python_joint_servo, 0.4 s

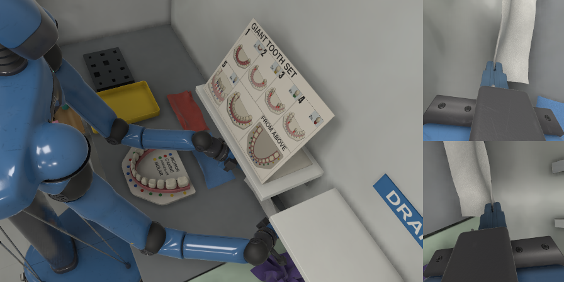R joints 31 25 81 51 -74 -136, 679 -385 127, 76 42 -50, 54 2 84, 3. L joints -32 26 79 3 -43 -75, 670 -168 129, 73 -51 -46, -54 -2 -84, 3. Torso joints 613. Base. Camera 163 -695 1252, 30 50 -81, 92 -38 10
right.servo_j([0.548, 0.443, 1.416, 0.894, -1.299, -2.372])
right.gripper.move(0.003)
left.servo_j([-0.563, 0.447, 1.385, 0.056, -0.742, -1.303])
left.gripper.move(0.003)
torso.move(0.613)
base.move(0.000, 0.000, 0.000)

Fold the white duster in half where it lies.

right.servo_j([0.541, 0.450, 1.388, 0.851, -1.318, -2.338])
right.gripper.move(0.005)
left.servo_j([-0.557, 0.452, 1.361, 0.090, -0.774, -1.295])
left.gripper.move(0.005)
